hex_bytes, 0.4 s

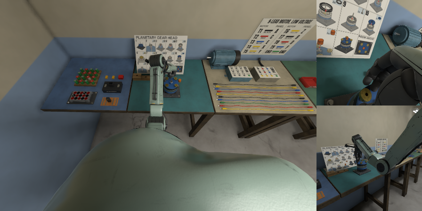R 66 648 625, 0 100 0, 70 -1 71, 35, tips 18 30 149, 30 85 150, 8 83 150, -13 48 79. Base. Camera 1652, 0 86 51, 100 0 0

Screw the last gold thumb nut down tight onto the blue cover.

81D7F8804800800800D6E81789B7E37FE7BF7ED8037B57E18007FF7EB800800803
